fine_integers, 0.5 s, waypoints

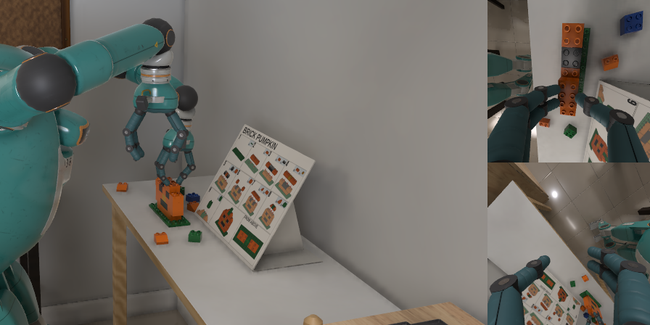R 338 -307 325, 1 1 -100, -92 39 0, 56, tips 0 -37 146, 12 36 147, -12 36 147. L 427 199 115, -12 -3 -99, 97 22 -13, 22, tips 0 18 144, 12 -21 147, -12 -21 147. Base. Camera 234 -1679 681, 20 94 -26, 98 -19 4
33818,-30736,32469,-17353,26070,38,5622,0,-3719,14552,1152,3614,14662,-1152,3612,14671,42677,19909,11520,-19038,-23913,1516,2172,0,1801,14381,1152,-2069,14688,-1151,-2093,14670,0,0,0

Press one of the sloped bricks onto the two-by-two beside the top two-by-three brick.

33763,-30730,32571,-17346,26058,18,5623,0,-3749,14560,1152,3623,14655,-1152,3638,14723,45928,22975,12999,-16668,-25177,5,5387,0,3614,14544,1152,-3483,14686,-1151,-3502,14666,2,14,2
